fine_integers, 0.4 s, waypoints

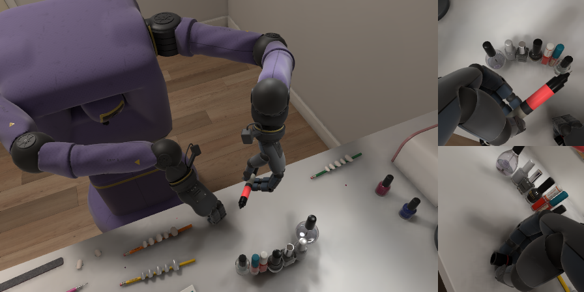R 613 194 766, 0 0 -100, 90 44 0, 13, tips 17 24 106, 26 52 107, 7 52 107. L 639 298 889, -17 -56 -81, -65 -56 52, 9, tips 17 -27 105, 26 -52 106, 7 -52 106. Camera 984 118 1474, -61 19 -77, 37 93 -6
61346,19362,76563,16612,26621,-18,1260,1658,2402,10605,2632,5222,10666,718,5221,10666,63899,29817,88870,23370,-9499,687,925,1693,-2672,10536,2632,-5156,10638,718,-5158,10639

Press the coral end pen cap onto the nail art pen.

61433,19285,77210,16616,26604,-6,801,1658,2550,10606,2632,5225,10668,718,4571,10677,63915,29830,88866,23370,-9499,693,0,2240,-5980,8930,2632,-2890,9350,718,-3863,10041
